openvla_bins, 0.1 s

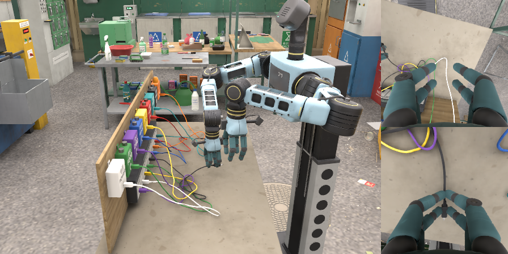R 96 162 1501, 3 91 41, -24 -39 89, 0, tips 18 -4 130, 19 7 132, -19 11 130, -19 -11 131. L 145 88 1143, -1 92 40, 17 39 -90, 30, tips 19 23 131, 19 -23 131, -19 -23 131, -19 24 131. Base. Camera 1657, -1 -92 -40

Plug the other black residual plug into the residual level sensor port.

127 125 128 128 140 133 0 128 128 128 128 128 128 128 128 128 128 128 128 128 128 128 128 128 128 69 128 128 128 128 128 128 128 128 128 128 128 128 128 128 128
